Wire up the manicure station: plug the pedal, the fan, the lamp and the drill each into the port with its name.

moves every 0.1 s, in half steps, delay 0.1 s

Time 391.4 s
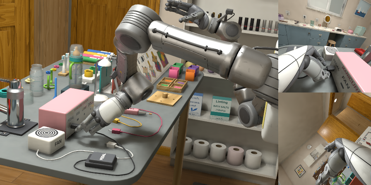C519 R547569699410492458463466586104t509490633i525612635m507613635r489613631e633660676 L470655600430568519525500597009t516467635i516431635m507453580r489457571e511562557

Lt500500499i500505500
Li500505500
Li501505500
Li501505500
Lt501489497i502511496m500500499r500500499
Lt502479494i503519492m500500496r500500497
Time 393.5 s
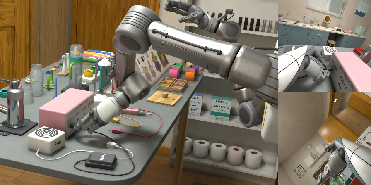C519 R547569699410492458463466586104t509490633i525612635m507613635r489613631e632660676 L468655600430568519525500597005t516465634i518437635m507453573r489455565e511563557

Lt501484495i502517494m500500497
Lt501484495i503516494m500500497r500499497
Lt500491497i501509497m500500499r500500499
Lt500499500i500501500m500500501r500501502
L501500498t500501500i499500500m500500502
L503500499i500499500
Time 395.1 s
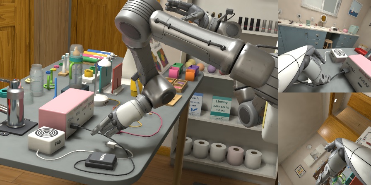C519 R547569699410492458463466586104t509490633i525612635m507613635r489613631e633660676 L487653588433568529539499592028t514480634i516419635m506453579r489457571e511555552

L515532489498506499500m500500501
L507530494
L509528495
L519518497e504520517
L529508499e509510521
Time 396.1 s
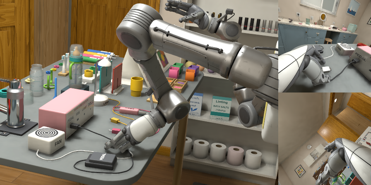C519 R547569699410492458463466586104t509490633i525612635m507613635r489613631e632660676 L498661587434569530542500591027t514479634i516418635m506453580r489457571e512562559

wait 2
Lt500498500i500502500
Lt501496500i500504500
hold
Lt501496500i500504500
Li500503500
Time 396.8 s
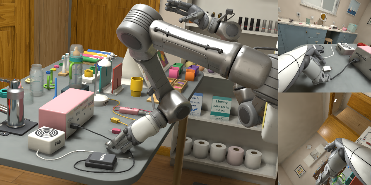C519 R547569699410492458463466586104t509490633i525612635m507613635r489613631e632661676 L498662587434569530542500591021t514475634i517423635m506453580r489457571e512562559

L501500496501500503500t501497500i500503500
Lt500497500i499503500
Lt500497500i499503500
Lt501497500i500504500
Lt500497500i500504500
Lt500497500i500504500
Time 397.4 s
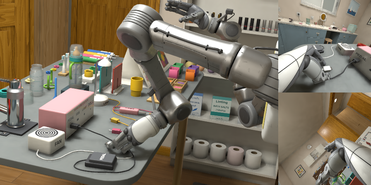C519 R547569699410492458463466586104t509490633i525612635m507613635r489613631e632660676 L498662587433568531542500591015t515471634i516427635m507453580r489457571e512562559

Lt501497500i500504500
Lt501497500i500504500
Lt500497500i500504500
Lt500497500i500504500
Lt500497500i500505500
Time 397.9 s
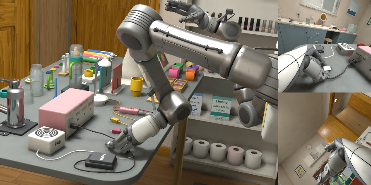C519 R547569699410492458463466586104t509490633i525612635m507613635r489613631e632660676 L498662587433568531542500591008t516467634i517432635m507453580r489457571e512562559

L501494498t500497500i500505500
L497480501i500503499
L492466510t502484495i503516494m500500498r500500498
L481454527500494500500t503471488i505528487m500500496r500500497
L469450544500490500500t504464483i507533483r500500497
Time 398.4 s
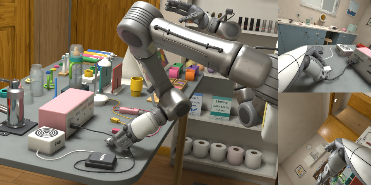C519 R547569699410492458463466586104t509490633i525612635m507613635r489613631e632660676 L497657588433568530541500591004t516465634i517436635m507453579r489457570e513558558

L460462557500488500500t504466484m500500497r500500497
L453476563500486500500t504466484i506534482m500500497r500500497
L449490563500486500500t504467484i507534482m500500497r500500497
L446500558502488501500t504467484m500500497r500499497
L446508554502490501500t504467484m500500497r500499497
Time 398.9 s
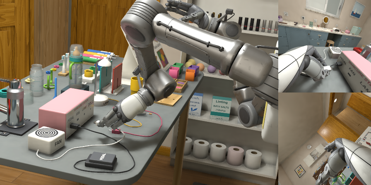C519 R547569699410492458463466586104t509490633i525612635m507613635r489613631e632660676 L485650604430568521529501596003t516463633i517436635m507453574r489457565e515559563

L452512545502494501500t504467484m500500497r500499497
L463514528t504467485m500500497r500499497
L478512513t504467485m500500497
L491506501t504466485m500499497r500499499
Lt504466484r500498499
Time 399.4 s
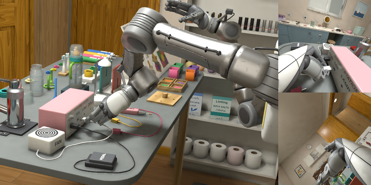C519 R547569699410492458463466586104t509490633i525612635m507613635r489613631e632660676 L474654613429568518525500597003t516463633i517436635m507453570r489455561e517566567

Lt504466484
Lt504466484
L498498499t504466484
L496498500498502495500t504466484
L493498501497504492500t504466484
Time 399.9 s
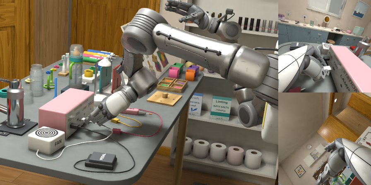C519 R547569699410492458463466586104t509490633i525612635m507613635r489613631e632660676 L474654613429568519526500597003t516463633i517436635m507452568r489453560e516566567

L493498501t504466484
L494498500t504466484
L494498500t504466484
L492498499t504466484
L489500500t504466484
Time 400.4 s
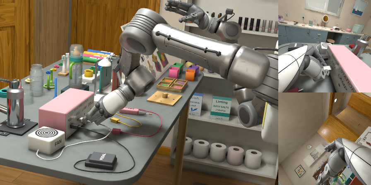C519 R547569699410492458463466586104t509490633i525612635m507613635r489613631e632660676 L472654614432571519527501596003t516463633i517436635m507452568r489453560e516566566

L484500502t504467484
L484500502t504467485
L480502503t504467485
L477502504t504467485
L477502504t504467484
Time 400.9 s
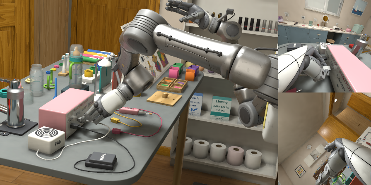C519 R547569699410492458463466586104t509490633i525612635m507613635r489613631e632660676 L471653615432571519527501596003t516463633i517436635m507452568r489453560e516567566

Lt504466484
L484502502t504467485
Lt504467485
Lt504467485
L487502501t502479492i504522491
L496500499t500496499i500504499
L501498498t500501500i500499500
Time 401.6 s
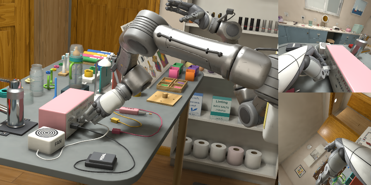C519 R547569699410492458463466586104t509490633i525612635m507613635r489613631e632660676 L470654615432571519527501596004t516463633i517435635m507452568r489453560e516567566

L501498498
L505494498t500501500
L512484496i500500499
L526474500t500504500i500497500
L546464510500502500500t499508500i500493499m500502503r500502504
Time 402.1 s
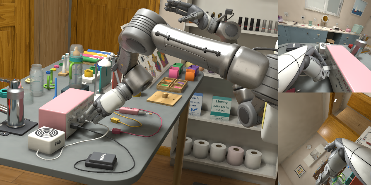C519 R547569699410492458463466586104t509490633i525612635m507613635r489613631e632660676 L471652615432571519527501596007t516465633i517432635m507452568r489453560e516564566

L563466521500508500500t498511500i499489500m500501508r500501505
L575474528501514503500t498511500i499489500m500500506r500501506
L577486533501520503500t499508501i500493501m500500507r500501506
L578494536501522503500m500500505r500501505
L578502538502522501500m500500505r500502504
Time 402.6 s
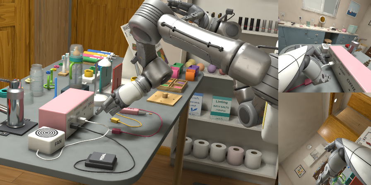C519 R547569699410492458463466586104t509490633i525612635m507613635r489613631e632660676 L489645622434570527539501592026t514479634i516419635m507453576r489455568e522557572

L577510540502520501500r500501503
L568516536501520503500
L548522526501516503500
L529520514502510501500
L514512503
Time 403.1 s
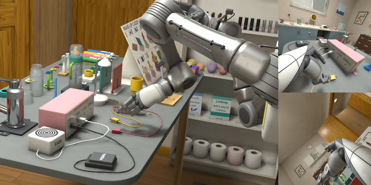C519 R547569699410492458463466586104t509490633i525612635m507613635r489613631e632660676 L506650632438568539554501584028t514480634i517419636m507453580r489456571e529560580

hold
L501498496500502500500
hold
hold
L489508506t501496500i500504500
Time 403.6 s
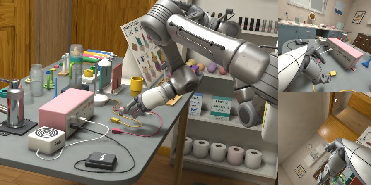C519 R547569699410492458463466586104t509490633i525612635m507613635r489613631e632660676 L507651632439568540555500583028t514480634i517419636m507453580r489456571e529560580

L475520514t501494500i500506500
L470528516i500506500
L470530516t501495500i500506500
L475530514t501495500i500506500
L481528510i500506500
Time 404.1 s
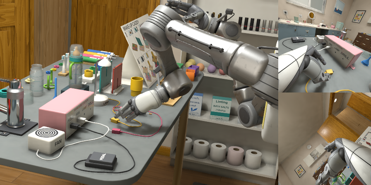C519 R547569699410492458463466586104t509490633i525612635m507613635r489613631e632660676 L500657637439568540555500584018t515473634i517426636m507453580r489456571e528567581

L489522506501500498500t501495500i500506500
L495514502t501495500i500506500
Li500507500
L501500496t501495500i501507500
Lt500498500i500503500
